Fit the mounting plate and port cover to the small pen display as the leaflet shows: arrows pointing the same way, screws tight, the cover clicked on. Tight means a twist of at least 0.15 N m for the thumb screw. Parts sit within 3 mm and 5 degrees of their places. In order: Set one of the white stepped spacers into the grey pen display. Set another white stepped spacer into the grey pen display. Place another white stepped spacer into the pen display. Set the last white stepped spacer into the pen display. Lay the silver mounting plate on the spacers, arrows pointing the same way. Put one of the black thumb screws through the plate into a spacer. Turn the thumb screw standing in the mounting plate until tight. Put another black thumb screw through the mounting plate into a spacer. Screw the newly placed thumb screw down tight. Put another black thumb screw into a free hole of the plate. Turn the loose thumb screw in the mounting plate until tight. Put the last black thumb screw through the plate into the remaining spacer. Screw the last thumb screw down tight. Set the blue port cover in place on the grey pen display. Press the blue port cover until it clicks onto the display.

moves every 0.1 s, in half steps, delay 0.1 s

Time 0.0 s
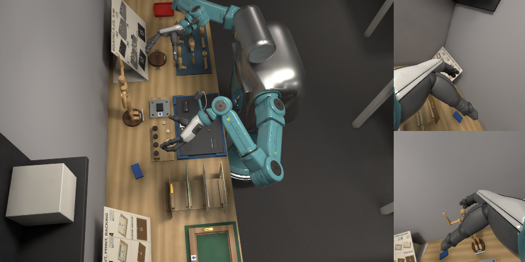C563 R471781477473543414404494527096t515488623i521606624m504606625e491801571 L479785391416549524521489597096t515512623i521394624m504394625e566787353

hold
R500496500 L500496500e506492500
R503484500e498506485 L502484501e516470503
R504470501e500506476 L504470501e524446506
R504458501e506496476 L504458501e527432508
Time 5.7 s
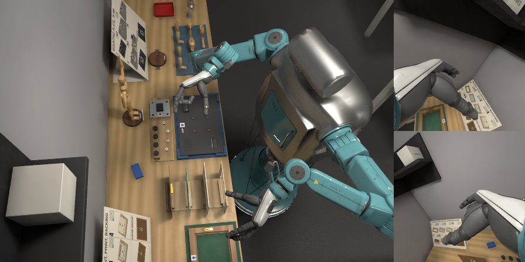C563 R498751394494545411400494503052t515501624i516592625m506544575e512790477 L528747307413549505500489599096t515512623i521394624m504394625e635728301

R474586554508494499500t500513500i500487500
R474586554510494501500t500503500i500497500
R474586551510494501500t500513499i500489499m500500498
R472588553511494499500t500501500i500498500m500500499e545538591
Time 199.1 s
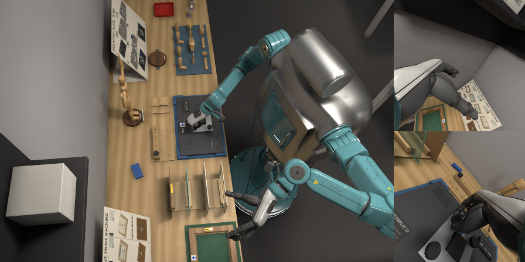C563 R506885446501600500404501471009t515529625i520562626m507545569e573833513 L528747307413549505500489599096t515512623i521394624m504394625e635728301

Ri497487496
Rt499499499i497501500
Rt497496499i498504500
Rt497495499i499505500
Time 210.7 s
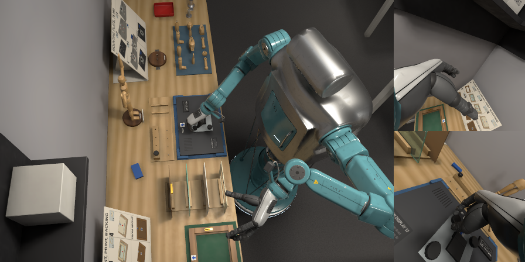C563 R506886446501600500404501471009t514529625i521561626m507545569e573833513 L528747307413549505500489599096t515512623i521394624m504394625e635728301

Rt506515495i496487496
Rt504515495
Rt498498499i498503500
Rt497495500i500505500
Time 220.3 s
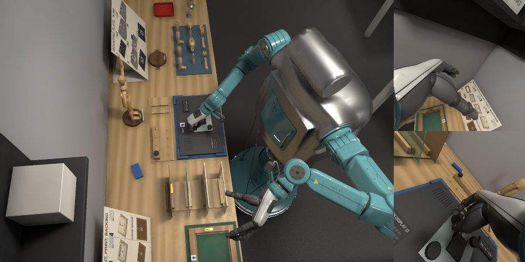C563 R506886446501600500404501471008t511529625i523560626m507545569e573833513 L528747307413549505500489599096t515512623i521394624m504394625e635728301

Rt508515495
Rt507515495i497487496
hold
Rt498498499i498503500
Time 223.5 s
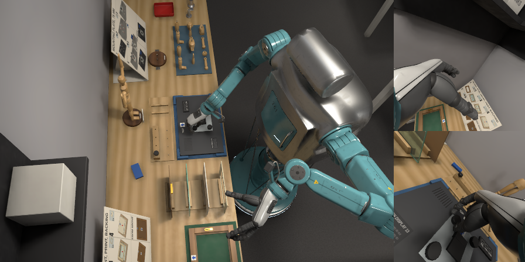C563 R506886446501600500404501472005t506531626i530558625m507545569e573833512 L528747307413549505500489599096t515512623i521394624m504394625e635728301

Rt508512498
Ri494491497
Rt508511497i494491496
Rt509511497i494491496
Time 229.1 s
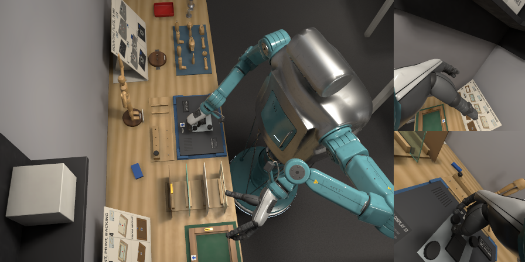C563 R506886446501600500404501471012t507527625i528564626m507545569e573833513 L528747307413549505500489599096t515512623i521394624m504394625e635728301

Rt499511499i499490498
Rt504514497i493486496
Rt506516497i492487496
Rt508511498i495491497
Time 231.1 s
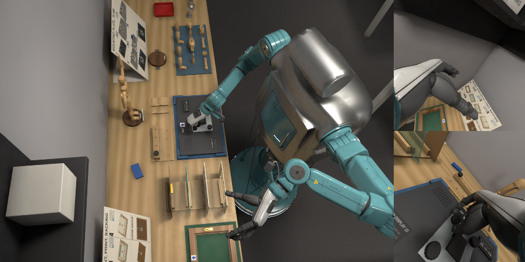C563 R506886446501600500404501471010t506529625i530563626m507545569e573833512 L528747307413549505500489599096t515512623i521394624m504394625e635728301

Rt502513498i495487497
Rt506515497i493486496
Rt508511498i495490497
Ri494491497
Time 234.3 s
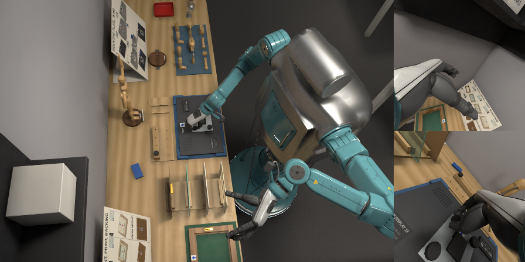C563 R506886446501600500404501471010t519529625i516563626m507545569e573833513 L528747307413549505500489599096t515512623i521394624m504394625e635728301

Rt497495500i499505500
Rt495497500i502503500
Rt491499500i508501500
Rt486503500i512497500
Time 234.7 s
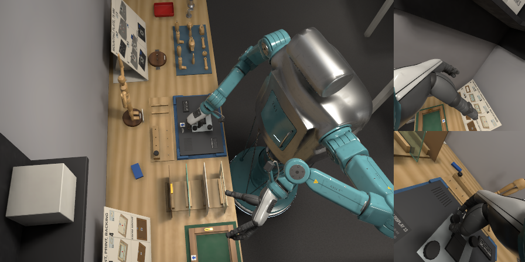C563 R506886447501600500404501471016t513525625i518567626m507545569e573833513 L528747307413549505500489599096t515512623i521394624m504394625e635728301

Rt486507500i513494500
Rt491508500i508493500
Rt497511499i500490499
Rt503513497i494487496
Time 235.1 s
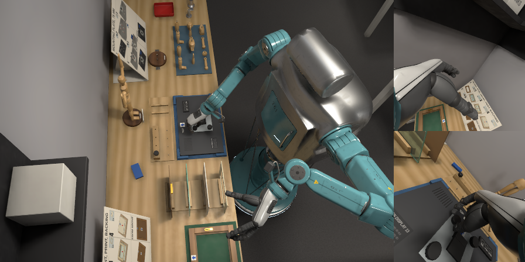C563 R506886446501600500404501471006t505530626i530559626m507545569e573833512 L528747307413549505500489599096t515512623i521394624m504394625e635728301

Rt506516496i492486495
Rt508511498i495490497
Ri495491497
Rt509511497i495491496
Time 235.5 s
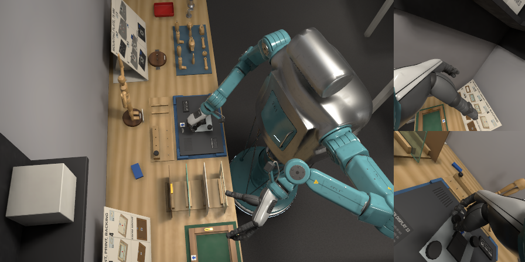C563 R506886446501600500404501471005t507531626i527558626m507545569e573833513 L528747307413549505500489599096t515512623i521394624m504394625e635728301

Rt509512496i494490495
Rt510512495i494490495
Rt509513495i494489495
Rt508514495i494488495
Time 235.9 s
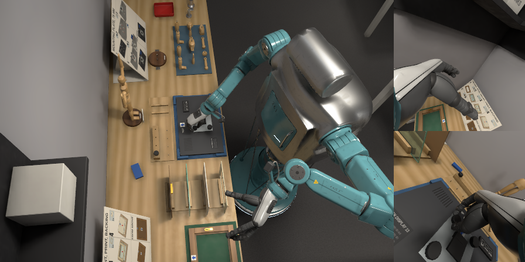C563 R506886446501600500404501471009t513529625i522561626m507545569e573833513 L528747307413549505500489599096t515512623i521394624m504394625e635728301

Rt507515495
hold
Rt498498499i498502500
Rt496495499i499505500
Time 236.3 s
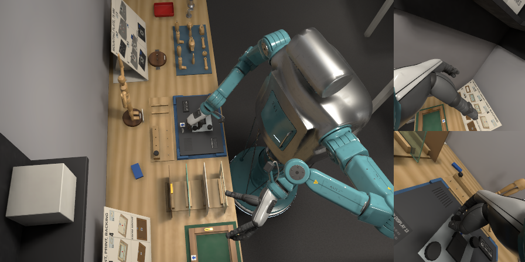C563 R506886446501600500404501471010t520529624i515563625m507545569e573833513 L527747307413549505500489599096t515512623i521394624m504394625e635728301

Rt495495500i500505500
Rt492498500i505503500
Rt488502500i511499500
Rt485506500i514494500
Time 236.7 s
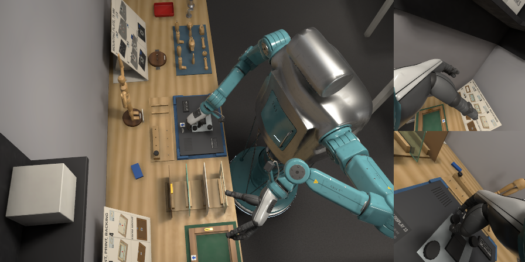C563 R506886447501600500404501471016t510525624i520567626m507545569e573833513 L528747307413549505500489599096t515512623i521394624m504394625e635728301

Rt489507500i511493500
Rt494509499i503491499
Rt501512499i496488498
Rt506515497i493486496
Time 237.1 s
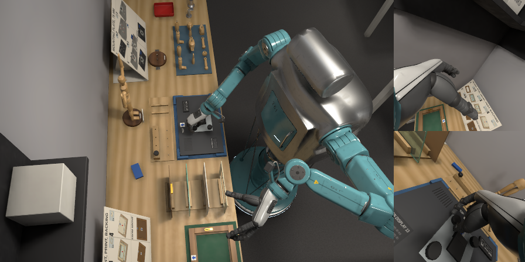C563 R506886446501600500404501472005t506531625i529557625m507545569e573833512 L528747307413549505500489599096t515512623i521394624m504394625e635728301

Rt508511498i494490497
hold
Rt508511497i494491496
Rt508512497
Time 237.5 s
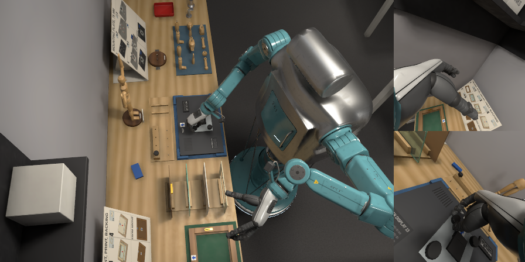C563 R506886446501600500404501471006t508531626i526558626m507545569e573833513 L528747307413549505500489599096t515512623i521394624m504394625e635728301

Rt509512496i494490496
Rt509513495i494489495
Rt508514495i494489495
Rt507515495
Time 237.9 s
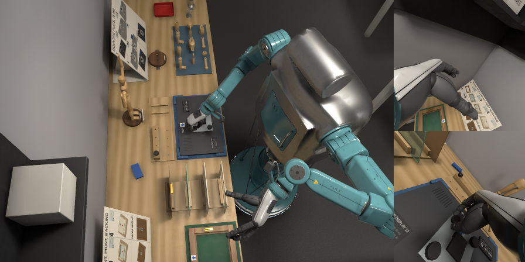C563 R506886446501600500404501471009t515529625i520562626m507545569e573833513 L528747307413549505500489599096t515512623i521394624m504394625e635728301

Ri498487496
Rt499499499i497501500
R499500504t498496499i498504500
Rt497495500i499505500
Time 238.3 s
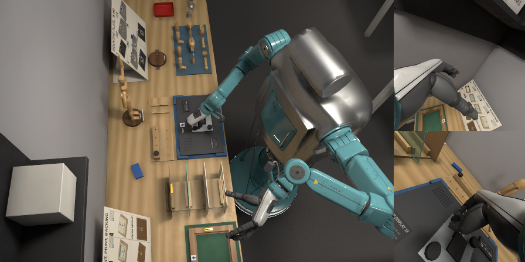C563 R506886446500600500404501471012t518527624i515564626m507545569e573833513 L528747307413549505500489599096t515512623i521394624m504394625e635728301

Rt495497500i503503500
Rt490500500i509500500
Rt486504500i513496500
Rt486507500i513494500
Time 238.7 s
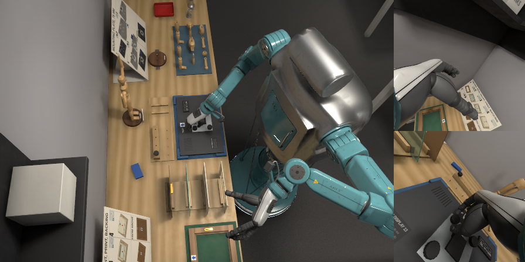C563 R506886447501600500404501471015t509525625i524566626m507545569e573833513 L528747307413549505500489599096t515512623i521394624m504394625e635728301

Rt492508500i507493500
Rt498511498i499490498
Rt504514497i493486496
Rt506515497i492486496
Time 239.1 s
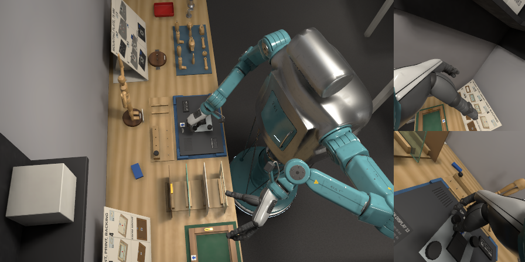C563 R506886446501600500404501472004t506532625i529557625m507545569e573833512 L528747307413549505500489599096t515512623i521394624m504394625e635728301

Rt508510498i494490497
hold
Rt509511497i495491496
Rt509512496i494491495
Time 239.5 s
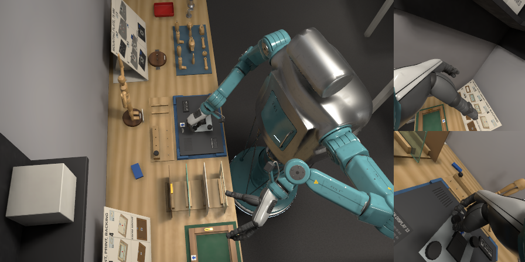C563 R506886446501600500404501471006t508530625i526558626m507545569e573833513 L528747307413549505500489599096t515512623i521394624m504394625e635728301

Rt509513496i493490495
Rt509514495i494489495
Rt508514495i495488495
Ri497487496
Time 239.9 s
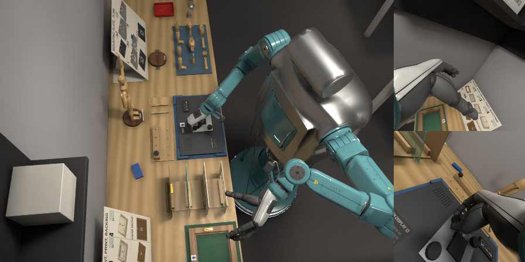C563 R506886446501600500404501471009t516529625i519562626m507545569e573833513 L528747307413549505500489599096t515512623i521394624m504394625e635728301

Rt504515495
Rt498498499i498503500
Rt497495500i499505500
Rt495495500i501505500
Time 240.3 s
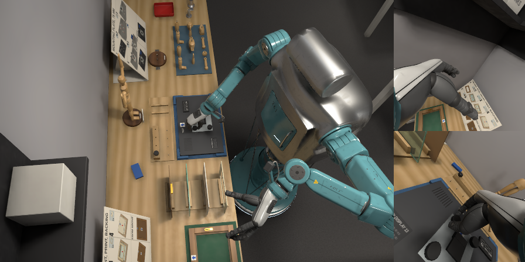C563 R506886447500600500404501471013t518527624i516565626m507545569e573833513 L528747307413549505500489599096t515512623i521394624m504394625e635728301

Rt491498500i506502500
Rt487502500i512498500
Rt485506500i513494500
Rt490508500i509493500
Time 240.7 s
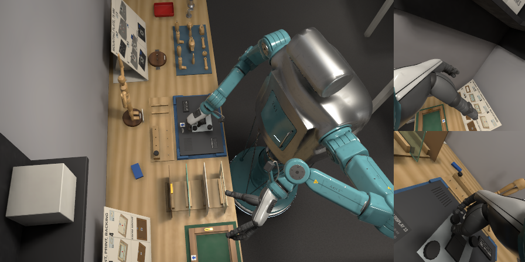C563 R506886446501600500404501471013t507526625i527565626m507545569e573833513 L528747307413549505500489599096t515512623i521394624m504394625e635728301

Rt495510499i501491499
Rt502513498i495487497
Rt506516497i493486496
Rt508511498i495490497
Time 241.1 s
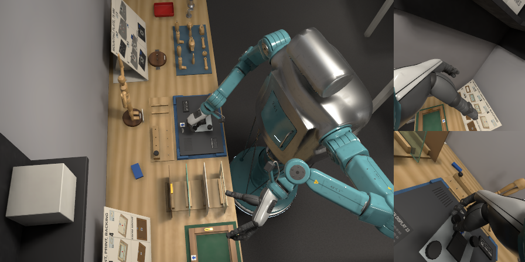C563 R506886446501600500404501471004t506532626i528557626m507545569e573833513 L528747307413549505500489599096t515512623i521394624m504394625e635728301

Ri494491497
Rt508511497i494491496
Rt509512496i494490495
Ri494490495
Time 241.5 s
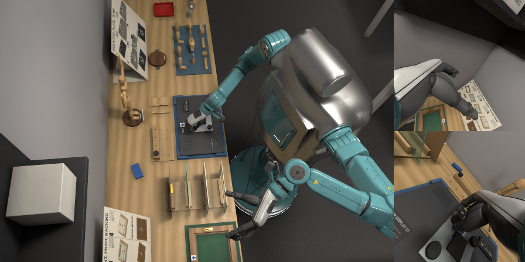C563 R506886446501600500404501471007t509530626i525559626m507545569e573833513 L528747307413549505500489599096t515512623i521394624m504394625e635728301

Rt508513495i494489495
Rt508514495
Rt507515495i497487496
Ri498487496
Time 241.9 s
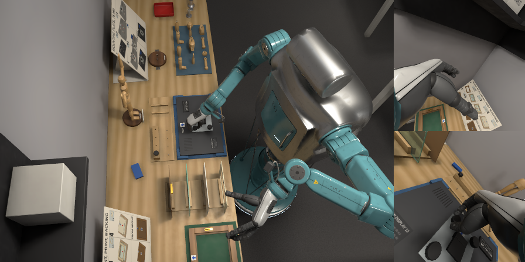C563 R506886446501600500404501471009t516529625i518562626m507545569e573833513 L528747307413549505500489599096t515512623i521394624m504394625e635728301

Rt500499499i497502500
Rt499496499i498505500
Rt497495500i499505500
Rt494497500i504503500
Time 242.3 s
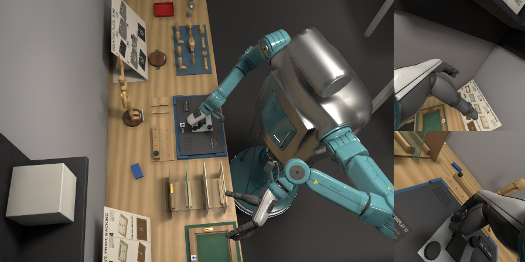C563 R506886447500600500404501471015t517526624i515566626m507545569e573833513 L528747307413549505500489599096t515512623i521394624m504394625e635728301

Rt489501500i510499500
Rt485505500i513495500
Rt487507500i512493500
Rt493509499i505492499
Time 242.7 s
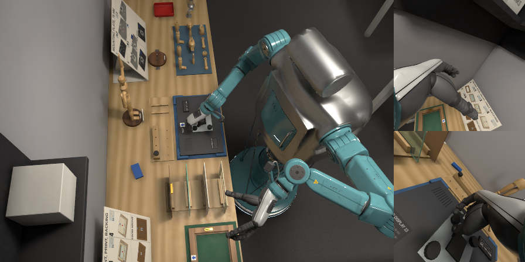C563 R506886446501600500404501471011t506528626i529563626m507545569e573833513 L528747307413549505500489599096t515512623i521394624m504394625e635728301

Rt499512498i497489498
Rt505515497i493486496
Rt508511498i494490497
Ri494491497
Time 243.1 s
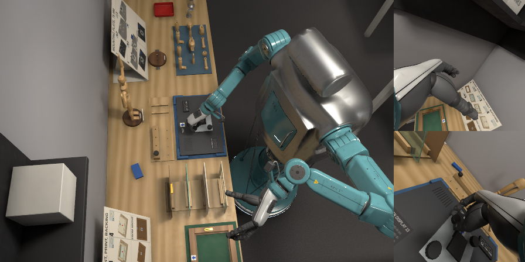C563 R506886446501600500404501471004t507532625i528557626m507545569e573833513 L528747307413549505500489599096t515512623i521394624m504394625e635728301

Rt508511497i494491496
Rt508511497i494491496
Rt509512496i494490495
Rt510513496i494490496
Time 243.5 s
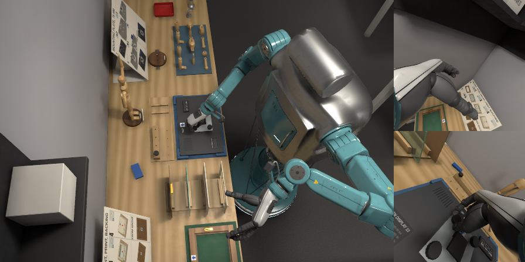C563 R506886446501600500404501471006t508530625i524559626m507545569e573833513 L528747307413549505500489599096t515512623i521394624m504394625e635728301

Rt510513495i494489495
Rt510514495
hold
Rt503500500i496502500
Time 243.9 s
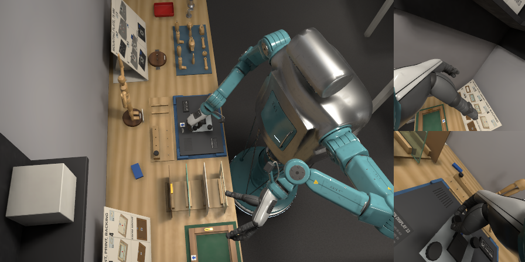C563 R506886446501600500404501471009t514529624i518562625m507545569e573833512 L528747307413549505500489599096t515512623i521394624m504394625e635728301

Rt502497500i497504500
Rt502495500i498505500
Rt498497500i502503500
Rt492499500i508501500
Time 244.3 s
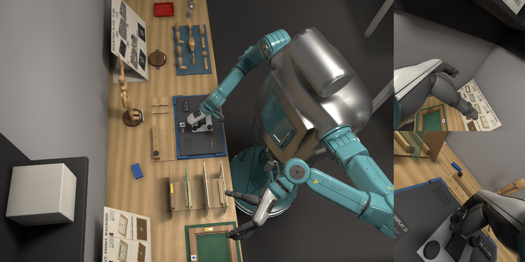C563 R506886447501600500404501471016t516525625i516567626m507545569e573833513 L528747307413549505500489599096t515512623i521394624m504394625e635728301

Rt487503500i513497500
Rt486507500i513494500
Rt491508500i508493500
Rt497511499i500490499
